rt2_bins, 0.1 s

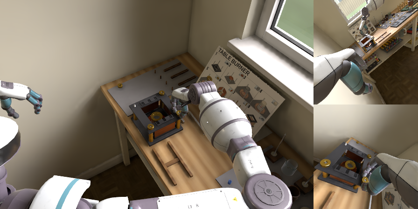R 697 -421 133, -1 0 -100, 84 55 0, 17, tips 21 38 153, 34 77 155, 8 75 154. L 501 178 255, 1 0 -100, -50 86 -1, 58, tips 21 -19 153, 30 -97 154, 6 -97 155. Base. Camera -123 -447 1100, 66 10 -75, 15 -99 0

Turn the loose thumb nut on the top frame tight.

0 128 128 128 129 128 104 251 128 129 128 128 128 128 128 128 128 128 128 128 128 128 128 131 128 128 128 128 128 128 128 128 128 128 128 128
